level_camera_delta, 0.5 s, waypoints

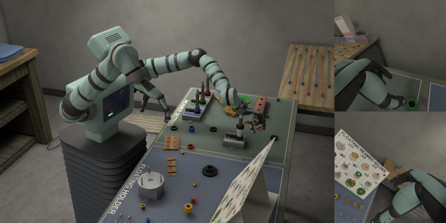R -59 586 1036, 0 100 0, 82 0 -57, 81, tips 13 -10 103, 18 89 104, 3 90 105. L 379 916 1451, 24 87 -43, -87 -1 -50, 30, tips 13 -10 104, 13 -68 105, 5 -36 63. Base. Camera 1952, -2 49 87, 100 3 0

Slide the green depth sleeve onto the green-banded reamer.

R500500500t500500500i500500500m500500500 L499576500500500500501t500500500i500500500m500499500 B500500500
